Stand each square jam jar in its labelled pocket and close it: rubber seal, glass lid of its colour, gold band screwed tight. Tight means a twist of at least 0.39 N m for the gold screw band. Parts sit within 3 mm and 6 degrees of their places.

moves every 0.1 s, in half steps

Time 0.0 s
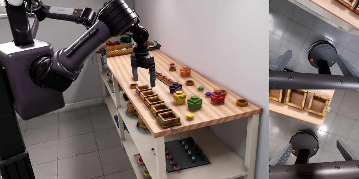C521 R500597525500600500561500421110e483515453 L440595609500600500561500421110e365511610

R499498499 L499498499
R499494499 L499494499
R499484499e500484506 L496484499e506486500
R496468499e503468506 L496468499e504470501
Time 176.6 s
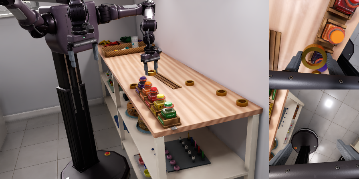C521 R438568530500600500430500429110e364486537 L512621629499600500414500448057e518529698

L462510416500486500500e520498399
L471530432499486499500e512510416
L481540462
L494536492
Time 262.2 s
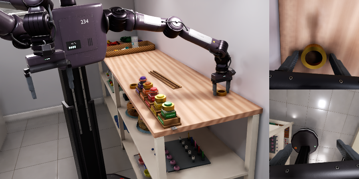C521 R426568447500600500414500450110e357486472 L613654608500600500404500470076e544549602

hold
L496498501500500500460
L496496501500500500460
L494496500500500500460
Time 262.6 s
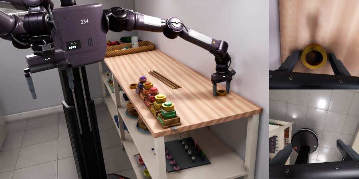C521 R426568447500600500414500450110e357486472 L613654608500600500404500470070e544549601

L494496500500500500460
L496498501500500500460
L497498500500500500490
L494498500500500500490
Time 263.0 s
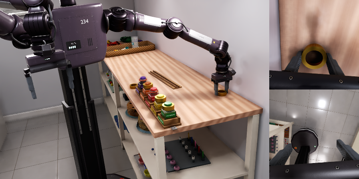C521 R426568447500600500414500450110e357486472 L613654608500600500405500470057e544550601

L494498500500500500490
hold
hold
hold
hold
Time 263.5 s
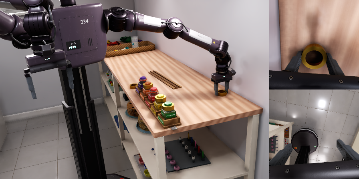C521 R426568447500600500414500450110e357486472 L613654608500600500404500470057e544550601

L489472494
L477446486
L462434474
L447434460
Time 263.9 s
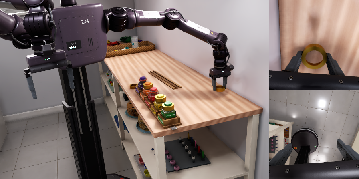C521 R427568447500600500414500450110e357486472 L607644603500600500405500470057e543539613

L440434453
L442436451
L443440450
L444442451
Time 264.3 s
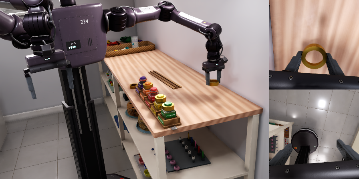C521 R426568447500600500414500450110e357486472 L595630593500600500405500470057e537530625

L449448458
L454458467
L472476480500500500490
L489492494500500500490
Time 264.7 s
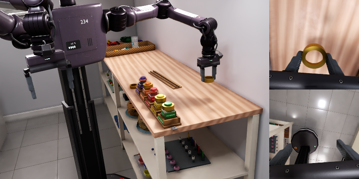C521 R426568447500600500414500450110e357486472 L588623587500600501405501470056e534527630

L497498500499500501490
hold
hold
L497498500
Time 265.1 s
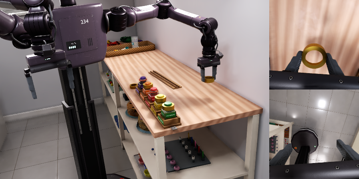C521 R427568447500600500414500450110e357486472 L588623587499600500405499470056e534527630

hold
hold
hold
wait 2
B500499501
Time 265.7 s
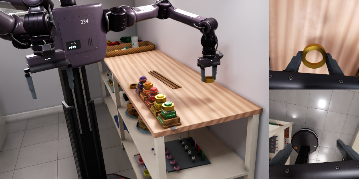C521 R426568447500600500414500450110e357486472 L588623587500600500405500470056e534527630

B499493505
B497480515
B494466525
L487490499500500497500 B493454534
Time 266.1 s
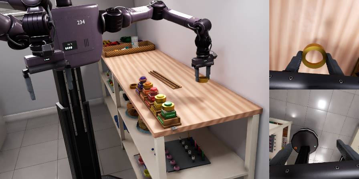C521 R425568444499600500417499445110e353486467 L578624593499600500406499465056e524527632

B492447539
B491442542
B491442543
B492446541
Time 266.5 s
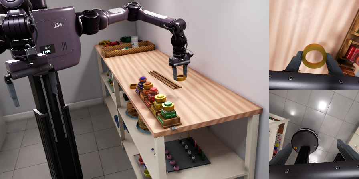C521 R416568435500600500424500435110e344486450 L549622603500600500412500453056e492527636

L504504501 B493453536
B495463528
B496475519
B498489509
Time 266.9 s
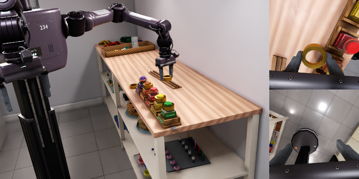C521 R413569430500600500430500429110e340486438 L532622607500600500416501446056e471527636

hold
hold
hold
hold
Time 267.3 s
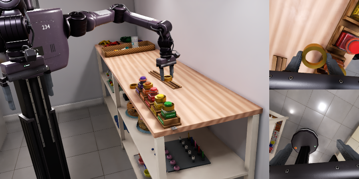C521 R415568432499600500430499429110e340486438 L534624609500600500416500446056e470527636

hold
hold
hold
hold
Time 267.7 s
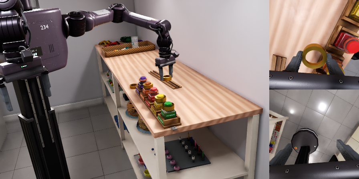C521 R413568431500600500430500429110e340486437 L533623608500600500416500446056e470527636

hold
L484494487500488500500
L469486472500478500500
L460488464500474500500
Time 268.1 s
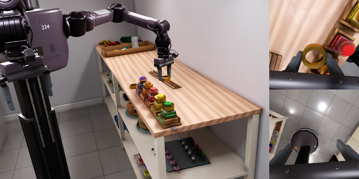C521 R414568431499600500430500429110e340486438 L530622604500600500422500437056e469526637

L457496464500470500500
L460502464500470500500
L461504465500470500500
L461506465500470500500
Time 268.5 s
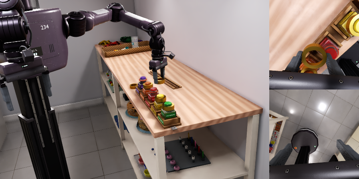C521 R414568431500600500430500429110e340486438 L521622596500600500439500421056e467525638

L460508464499470499500
L460510464500470500500
L461510468499464501500
L476508479499438501500
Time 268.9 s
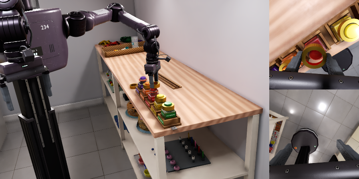C521 R414568431500600500430500429110e340486438 L513625589500600500463500407056e467526638

L491504494500408500500
L497502500500394500500
L499504501500400500500
L497512500500438500500
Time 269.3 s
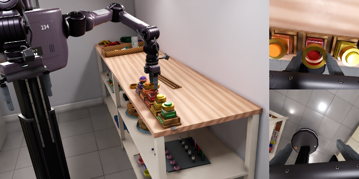C521 R414568431500600500430500429110e340486438 L513626588500600500534500406056e468526638

L497520500
L497514500
hold
hold
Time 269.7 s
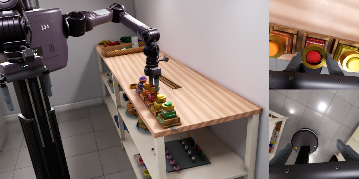C521 R414568431500600500430500429110e340486438 L513629588500600500537500407056e469526637

L493502499499492499500
L490506499499486499500e501506499
L492508500500484500500e503510500
L497508500501486499500
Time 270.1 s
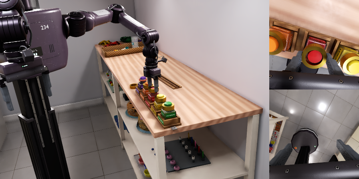C521 R414568431500600500430500429110e340486438 L512631588500600500546500411056e468527637

L499504499501492499500
L497504500
L499506501
L499510501500506500500
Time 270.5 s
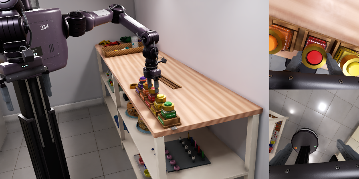C521 R414568431500600500430500429110e340486438 L512632588500600500547500412056e469527637

L500508503500544500500
L499504501501584499500
L499504501500602500500
L499504501500606500500
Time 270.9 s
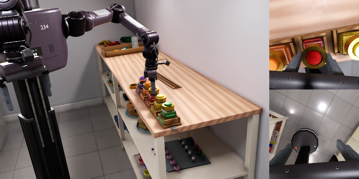C521 R414568431500600500430500429110e340486438 L512632588501600500488500401056e469527637

L500504503500606500500
L500504503501606501500
L500504503500606500500
L500504503500606500500
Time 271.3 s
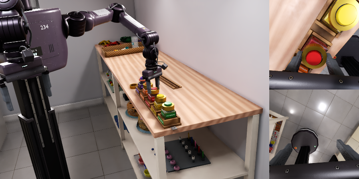C521 R414568431500600500430500429110e340486437 L512633588500600500421500439056e469526636

L499502501501606499500
L499502501501606499500e504508499
L500502500501606499500
L500502500501606499500
